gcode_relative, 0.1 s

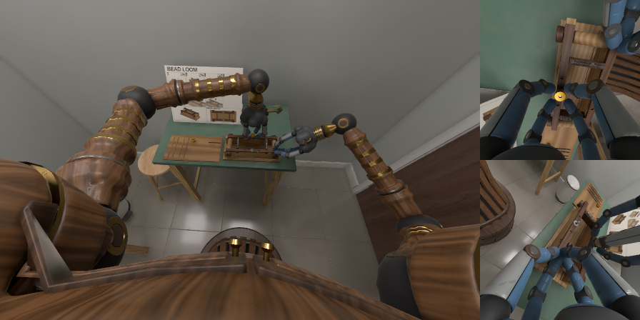R 572 -118 93, -5 76 -64, 100 7 0, 7, tips 0 -14 178, 11 -1 178, 2 13 179, -7 1 173. L 648 8 100, 0 0 -100, -55 -84 0, 31, tips 0 25 179, 25 0 179, 0 -25 179, -25 0 179. Base. Camera 104 7 725, 52 6 -85, 12 -99 0

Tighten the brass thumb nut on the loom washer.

T1 G91 G1 X0.0 Y0.0 Z0.0 A0.0 B0.0 C0.0 S0.0
T2 G91 G1 X-0.2 Y0.1 Z-0.5 A0.0 B0.2 C10.3 S30.7
